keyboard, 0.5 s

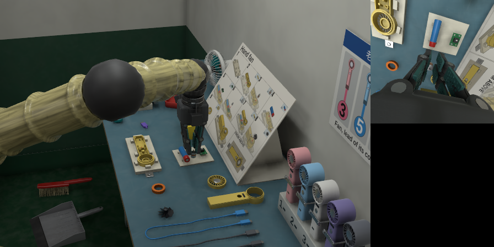R 33 847 1297, 1 100 0, 97 -1 25, 14. Base. Camera 929, 1 51 86, 100 -2 0

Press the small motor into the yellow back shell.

> a97 r8 w17 x14
